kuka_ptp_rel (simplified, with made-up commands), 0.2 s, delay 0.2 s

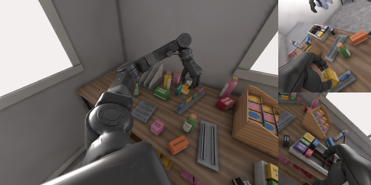R joints 94 71 -76 127 -98 68 -151, 414 -220 214, 0 1 -100, 86 50 0, 70, tips 15 4 125, 24 89 126, 6 89 125, -10 40 66, -22 39 60. L joints 72 65 -48 76 111 -97 -66, 465 402 200, -1 0 -100, -17 98 1, 29, tips 15 -24 124, 23 -69 126, 6 -69 125, -10 -42 56, -22 -42 51. Torso joints 266. Base. Head 67 40. Camera 57 79 563, 26 70 -66, 92 -40 -6

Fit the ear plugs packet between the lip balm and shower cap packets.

L: PTP_REL {A1 1.12, A2 -4.49, A3 -0.67, A4 2.18, A5 -2.92, A6 2.35, A7 7.06}
L: GRIP(14.8)
